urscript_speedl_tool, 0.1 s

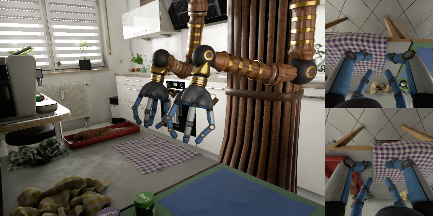R -74 268 923, -25 95 -19, -12 -23 -97, 60, tips 0 -40 179, 40 0 179, 0 40 179, -40 0 179. L 70 269 730, -26 95 -19, 96 23 -17, 61, tips 0 40 179, 40 0 179, 0 -40 179, -40 0 179. Base. Camera 1100, -1 22 98, 100 5 0

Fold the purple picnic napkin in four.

speedl(in_tool([-0.068, 0.078, 0.031, 0.18, 0.20, -0.01]), a=5) # right
rq_move(177) # right
set_thumb([0.000, 0.000, 0.000]) # right
set_index([0.000, 0.000, 0.000]) # right
set_middle([0.000, 0.000, 0.000]) # right
set_ring([0.000, 0.000, 0.000]) # right
speedl(in_tool([-0.065, -0.082, 0.029, -0.21, 0.20, 0.00]), a=5) # left
rq_move(175) # left
set_thumb([0.000, 0.000, 0.000]) # left
set_index([0.000, 0.000, 0.000]) # left
set_middle([0.000, 0.000, 0.000]) # left
set_ring([0.000, 0.000, 0.000]) # left
set_base([0.000, 0.000, 0.00])
